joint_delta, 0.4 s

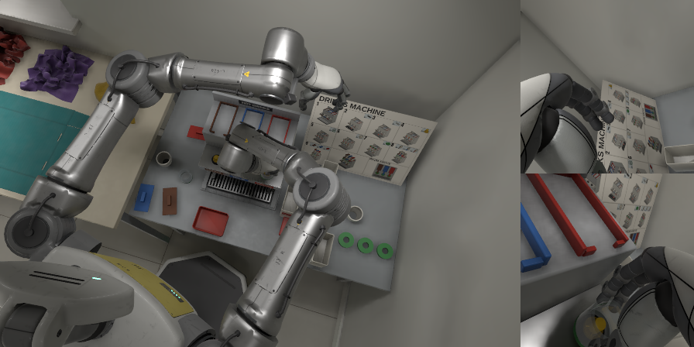R joints 95 21 -105 86 -112 82 -47, 596 -15 191, -1 0 -100, 74 -68 0, 39, tips 14 23 134, 26 77 135, 7 79 135, -11 47 60. L joints 93 30 -60 83 80 -70 24, 715 -94 519, 0 0 -100, -65 76 0, 67, tips 12 -9 134, 26 -92 136, 7 -93 135, -11 -44 71. Torso joints 782. Base. Camera 258 -215 1271, 27 19 -94, 56 -83 0

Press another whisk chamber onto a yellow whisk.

R494496497495495496502485t502541485i497478493m499479493r500499500 L500500500499500500500499t500500500i500500500m500500500r500500500 B500500500
